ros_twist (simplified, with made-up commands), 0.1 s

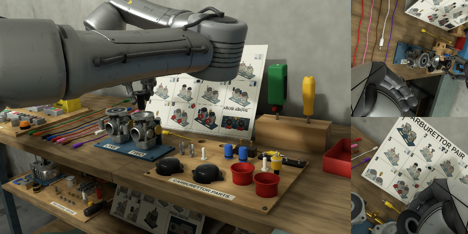R 622 21 986, 0 1 -100, 100 0 0, 32, tips 14 24 134, 26 74 135, 7 69 135, -11 45 64. L 576 361 1089, -58 -80 18, -27 39 88, 22, tips 15 -31 134, 25 -69 136, 6 -70 135, -11 -70 131. Base. Camera -33 -636 1204, 74 60 -30, 61 -79 -8

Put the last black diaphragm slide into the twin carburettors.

right_twist: {linear: {x: -0.002, y: 0.004, z: -0.060}, angular: {x: -0.04, y: -0.14, z: -0.03}}
right_gripper: {position: 0.017}
right_thumb: {thumb_x: 0.000, thumb_y: 0.000, thumb_z: 0.000}
right_index: {index_x: 0.000, index_y: 0.000, index_z: 0.000}
right_middle: {middle_x: 0.000, middle_y: 0.000, middle_z: 0.000}
right_ring: {ring_x: 0.000, ring_y: 0.000, ring_z: 0.000}
left_twist: {linear: {x: 0.000, y: 0.000, z: 0.000}, angular: {x: 0.00, y: 0.00, z: 0.00}}
left_gripper: {position: 0.022}
left_thumb: {thumb_x: 0.000, thumb_y: 0.000, thumb_z: 0.000}
left_index: {index_x: 0.000, index_y: 0.000, index_z: 0.000}
left_middle: {middle_x: 0.000, middle_y: 0.000, middle_z: 0.000}
left_ring: {ring_x: 0.000, ring_y: 0.000, ring_z: 0.000}
cmd_vel: {linear: {x: 0.000, y: 0.000}, angular: {z: 0.00}}
